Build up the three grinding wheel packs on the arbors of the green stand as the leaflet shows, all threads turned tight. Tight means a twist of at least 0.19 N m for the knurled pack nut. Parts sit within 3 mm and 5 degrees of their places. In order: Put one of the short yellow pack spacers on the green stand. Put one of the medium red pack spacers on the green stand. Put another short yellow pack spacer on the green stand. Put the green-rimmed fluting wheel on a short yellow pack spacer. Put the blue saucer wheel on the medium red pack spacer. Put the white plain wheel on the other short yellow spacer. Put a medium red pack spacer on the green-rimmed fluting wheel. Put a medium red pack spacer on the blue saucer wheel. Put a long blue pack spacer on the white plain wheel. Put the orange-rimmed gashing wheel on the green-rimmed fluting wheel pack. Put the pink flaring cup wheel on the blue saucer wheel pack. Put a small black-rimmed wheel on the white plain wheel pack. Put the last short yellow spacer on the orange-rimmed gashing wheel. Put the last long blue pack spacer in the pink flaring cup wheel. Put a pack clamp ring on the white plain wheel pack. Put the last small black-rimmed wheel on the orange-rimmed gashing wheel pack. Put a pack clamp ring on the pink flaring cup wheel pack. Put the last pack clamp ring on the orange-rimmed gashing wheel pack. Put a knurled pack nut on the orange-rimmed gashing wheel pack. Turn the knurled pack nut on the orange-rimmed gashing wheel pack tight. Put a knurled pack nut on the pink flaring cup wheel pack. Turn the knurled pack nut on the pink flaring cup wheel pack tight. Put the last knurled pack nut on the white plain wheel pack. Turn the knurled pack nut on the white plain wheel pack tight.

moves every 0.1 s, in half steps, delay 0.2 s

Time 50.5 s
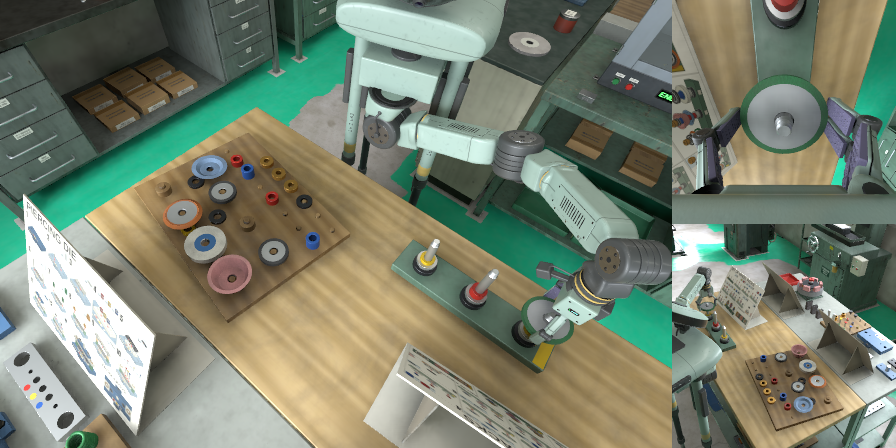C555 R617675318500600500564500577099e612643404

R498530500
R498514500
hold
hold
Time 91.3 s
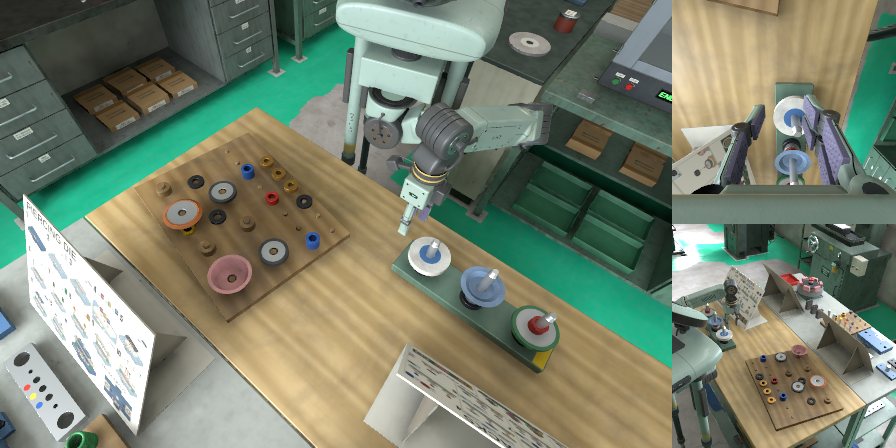C555 R547657368501600499564500577049e616630417

R401526553e462494451
R404530549
R403534551
R404534549e441500439
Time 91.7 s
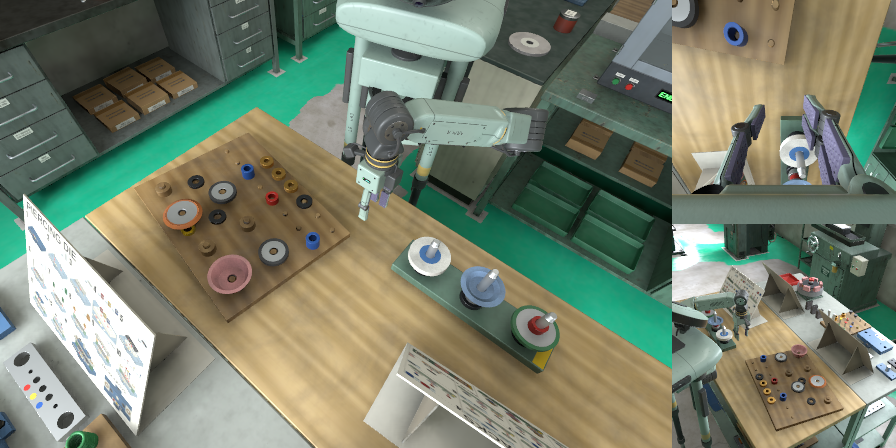C555 R526662380501600499564500577049e609628409

R402534549e430510429
R402536547e420516428
R402536549e408524425
R404536549e401520432
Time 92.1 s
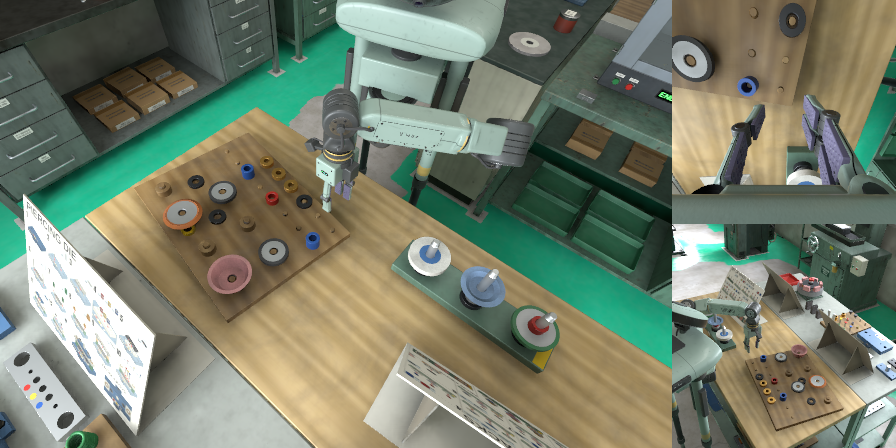C555 R505669391501600499564500577049e596626397

R404536549e396518441
R404534549e389520450
R406532547e392514463
R410532544e391526467
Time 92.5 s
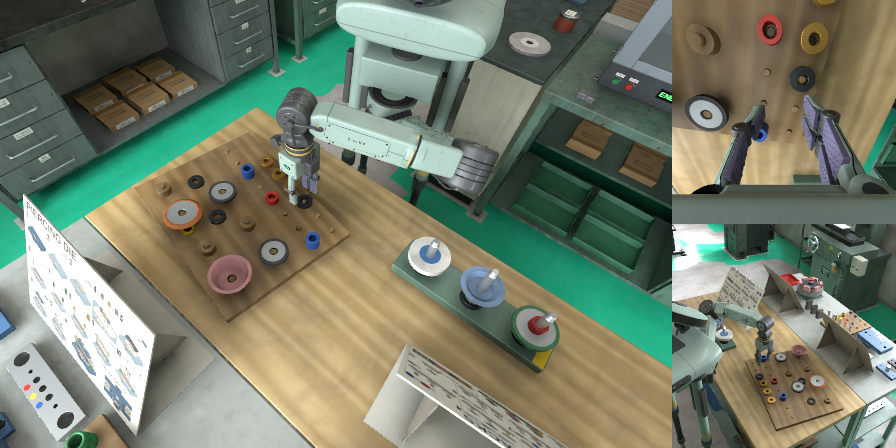C555 R482678403501600500564500577049e568631380

R427526536e410524477
R449520526
R470510515
R485504506
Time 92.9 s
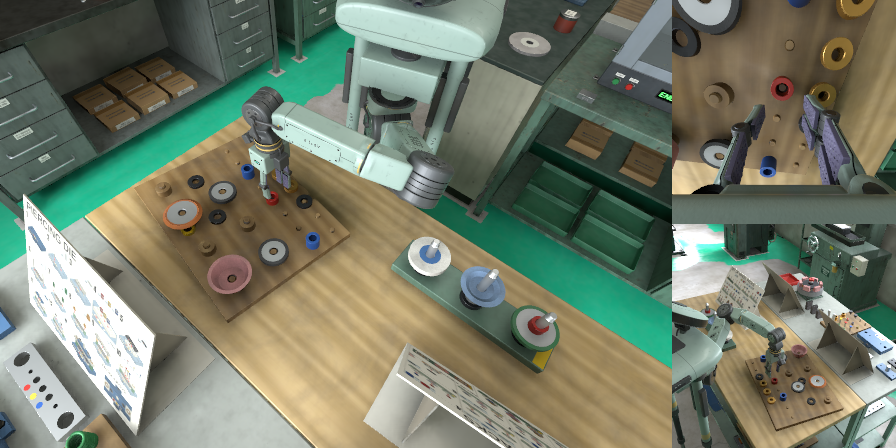C555 R467683410501600500564500577049e549634376

hold
hold
R500500500
hold
R500504500
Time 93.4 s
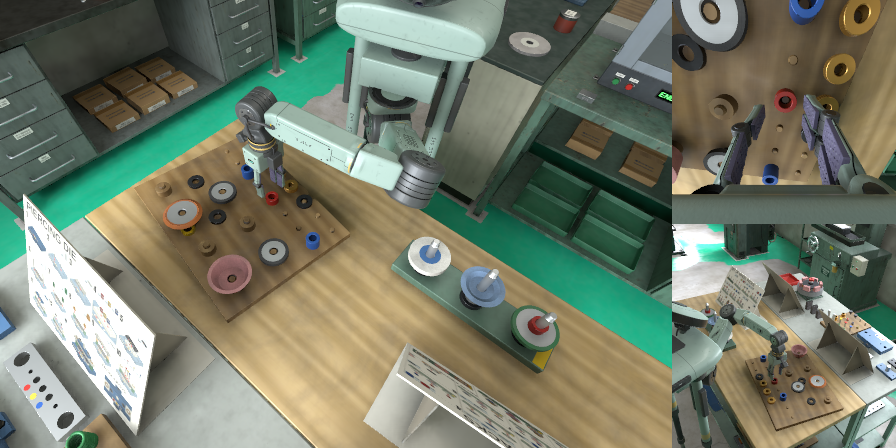C555 R465684411500600500564500577049e547634376

R502522502
R502540502
R500546500
R500542500
